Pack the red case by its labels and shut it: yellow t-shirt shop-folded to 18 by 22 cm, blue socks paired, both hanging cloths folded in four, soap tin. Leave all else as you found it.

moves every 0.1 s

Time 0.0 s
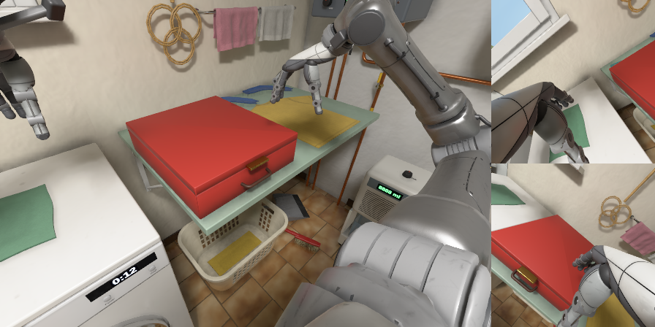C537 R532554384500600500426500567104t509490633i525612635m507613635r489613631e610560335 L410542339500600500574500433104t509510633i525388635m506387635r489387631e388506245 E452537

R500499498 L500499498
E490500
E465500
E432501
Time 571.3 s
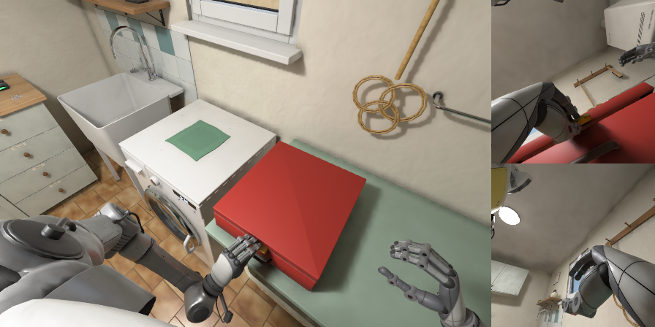C546 R578621293420508560512405529045t514520634i524581635m506582635r488582631e599631176 L508664322575507566496600495004t517459633i524439635m507439635r489438631e419624314 E526546

L499503499t500486495
Lt500486495
Lt500486495
Lt500486495
Lt500486495
Lt500486495
Lt500486495
Lt500486495
L499499500t500486495
R499500500 Lt500486495
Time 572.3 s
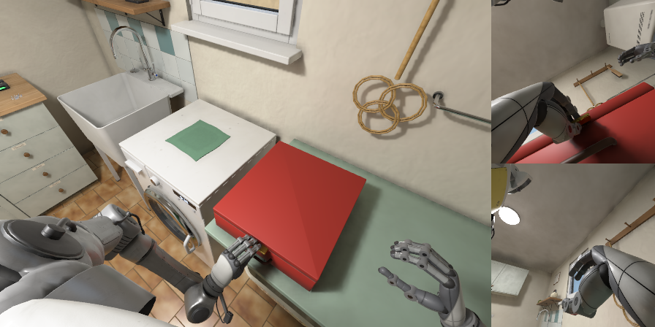C546 R578621293420508560512405529045t514520634i524581635m506582635r488582631e599631175 L508665322575507566495600494004t517459633i524439635m507439635r489438631e419624314 E526546

Lt500486495
Lt500486495
R499499499 Lt500486495
Lt500486495
L499500500t500486495
L499501500501500499500t500486495
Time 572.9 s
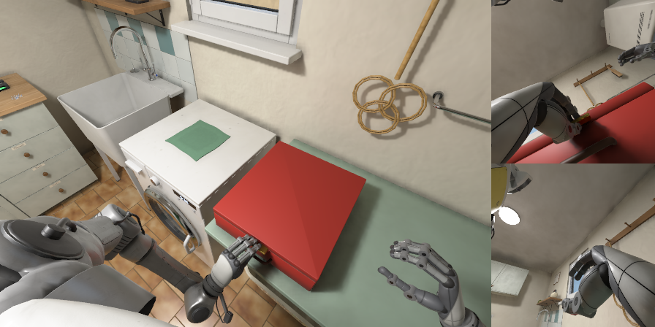C546 R578621293420508560512405529045t514520634i524581635m506582635r488582631e599631176 L508665322575507566496600495004t517459633i524439635m507439635r489438631e419624314 E526546

L499502500t500486495
L499502500t500486495
Lt500487495i499508497
Lt500487495
Lt500487495
Lt500487495
Lt500487495
Lt499487495
Lt500490497i499507498m500504499
L499500500t500497499i500502499m500501499
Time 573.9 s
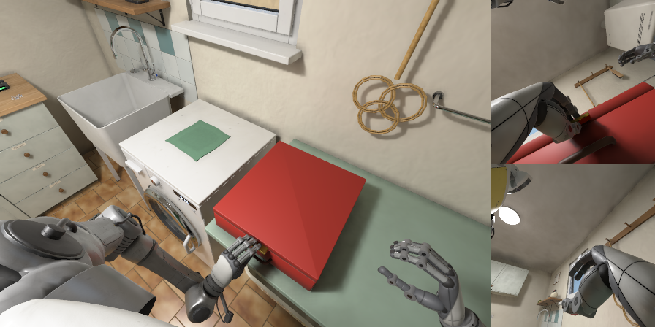C546 R578621293420508560512405529045t514520634i524581635m506582635r488582631e599631176 L508665322575506566497600495004t517458633i525438635m507438635r489437631e420625314 E526546

L499498500t500501500i500499500m500499500r500499500
hold
Li500499500m500499500r500498500
Lt500500499i500499500m500498500r500498500
Lt500502499i500497500m500496500r500496500
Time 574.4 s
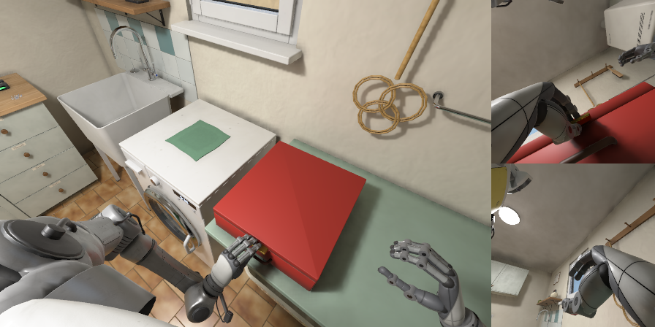C546 R578621293420508560512405529045t514520634i524581635m506582635r488582631e599631176 L508665322575506566496600495008t517460633i525437635m507436634r489435631e419624314 E526546

Lt499507500i500493500m500491501r500493500
Lt498510501m500491501
Lt499507501m499491501r500494501
Lr500498501
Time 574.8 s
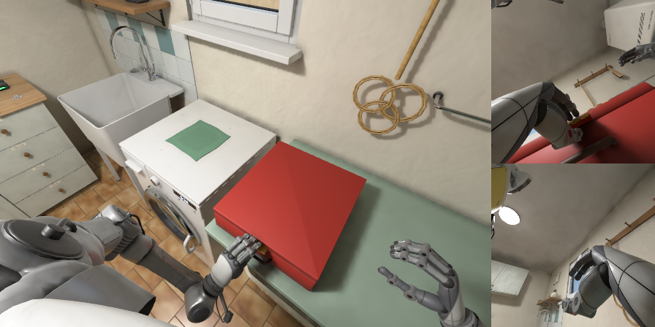C546 R578621293420508560512405529045t514520634i524581635m506582635r488582631e599631176 L508665322575506566496600495024t515469634i525430635m506428634r489428631e419624314 E526546

hold
L498499498m500497501r500501500
L491500490m500503500e488501491
L482499482499500501500t499503500i500496500m500501500r500498500e480501486
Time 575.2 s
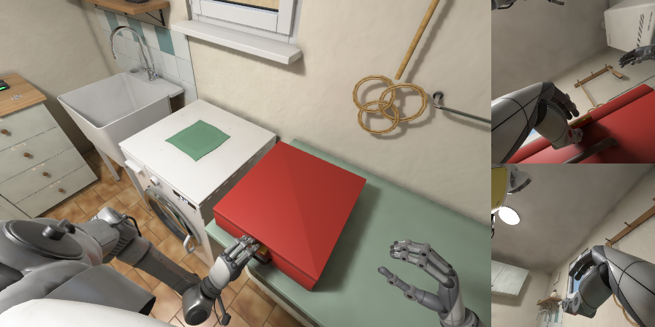C546 R578621293420508560512405529045t514520634i524581635m506582635r488582631e599631175 L505665319575507566496600495025t515469634i525430635m506426635r489428631e417625312 E526546

L476496480497499503500t499507500i500493500m500497500r500494500
L474492483496499505500t498510500i500490500m500492500r500491500
L475487488495499506500t498511500i500489500m500490500r500489500
L476484492495498507500t500501500i500499500m500499500r500499500
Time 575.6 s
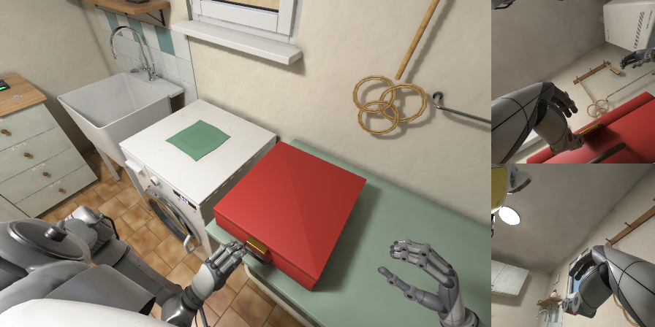C546 R578621293420508560512405529045t514520634i524581635m506582635r488582631e599631176 L495662313573517566488598488046t514480634i525418635m506418635r489418631e406620310 E526546

L476481497494499507500t500501500i500499500m500499500r500499500
L476479500494500507500t500503500i500497500m500497500r500498500
L476479503494500507500t499508500i500492500m500492500r500492500
L477480505494501507500t498510500i500490500m500490500r500490500
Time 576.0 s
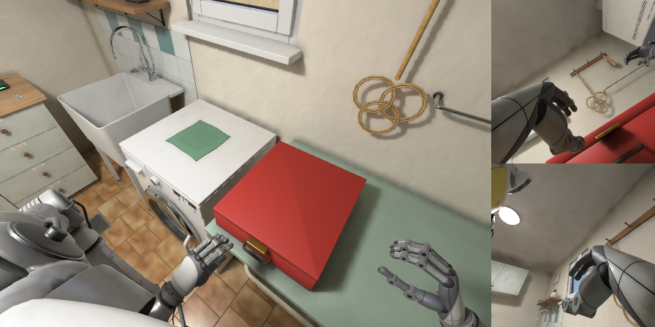C546 R578621293420508560512405529045t514520634i524581635m506582635r488582631e599631176 L484654314569532565476595478053t513484634i525414635m506414635r489414632e393608313 E526546

L477479507494502507500t498511500i500489500m500489500r500489500
L478479509494501507500t498511500i500489500m500489500r500489500
L480480510494501506500t498511500i500489500m500489500r500489500
L482482510495501505500t498509500i500491500m500491500r500490500e485463508
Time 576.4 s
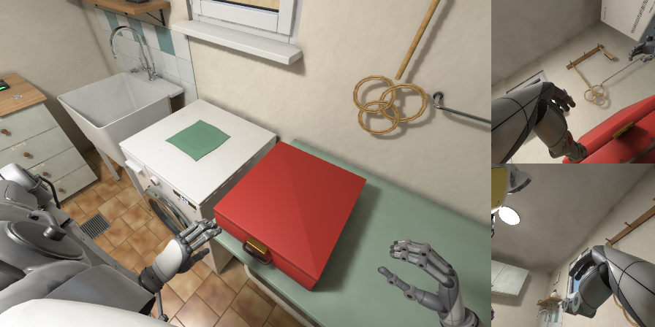C546 R578621293420508560512405529045t514520634i524581635m506582635r488582631e599631176 L475646318566545559466589470081t511497634i525401635m506400635r489400632e382591316 E526546

L486486508496501504500
L490489506497501503500
L494494503
hold
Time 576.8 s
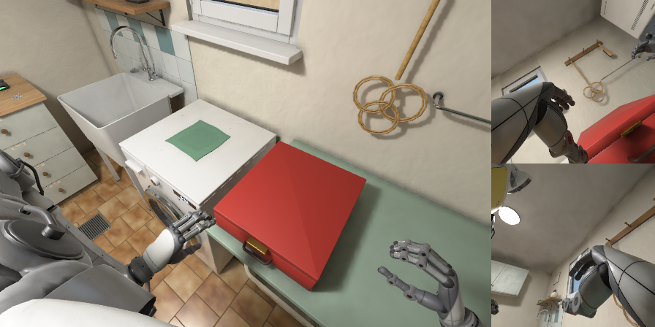C546 R578621293420508560512405529045t514520634i524581635m506582635r488582631e599631176 L472643321565550557462587467088t510501634i525397635m506397635r488396632e379580318 E526546

hold
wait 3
L501500499
hold
hold
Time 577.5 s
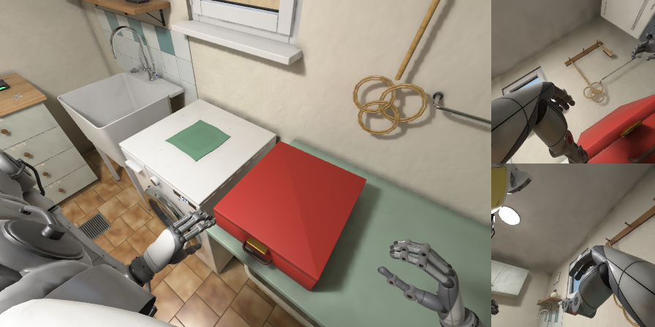C546 R578621293420508560512405529045t514520634i524581635m506582635r488582631e599631176 L472643321565550557463587467088t510501634i525397635m506397635r488396632e379581318 E526546

hold
hold
hold
hold
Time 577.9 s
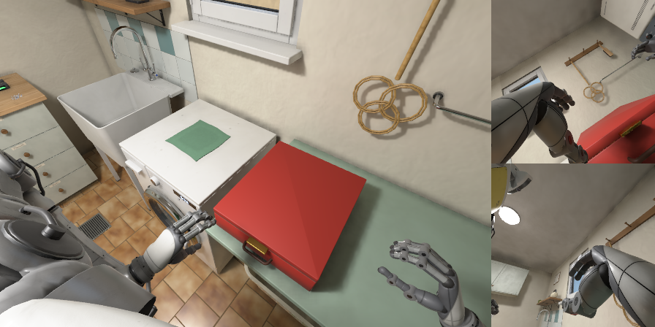C546 R578621293420508560512405529045t514520634i524581635m506582635r488582631e599631176 L472643321565550557463587467088t510501634i525397635m506397635r488396632e379581318 E526546

hold
hold
hold
hold
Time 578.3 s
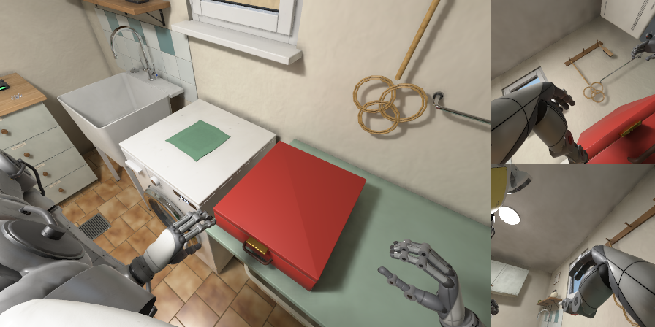C546 R578621293420508560512405529045t514520634i524581635m506582635r488582631e599631176 L472643321565550557463587467088t510501634i525397635m506397635r488396632e379581318 E526546

done
